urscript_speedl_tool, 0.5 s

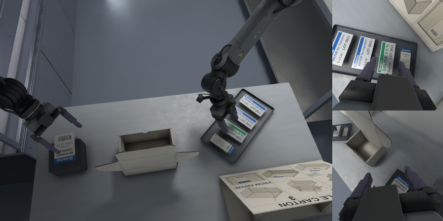R -321 729 271, 55 77 -33, -52 0 -86, 94. L 260 873 386, 43 83 -35, -63 0 -78, 64. Base. Camera 1792, 0 89 45, 100 0 0

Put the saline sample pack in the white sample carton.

speedl(in_tool([0.000, 0.000, 0.000, 0.00, 0.00, 0.00]), a=5) # right
rq_move(0) # right
speedl(in_tool([-0.003, -0.002, 0.041, 0.00, 0.01, -0.02]), a=5) # left
rq_move(83) # left
set_base([0.000, 0.000, 0.000])
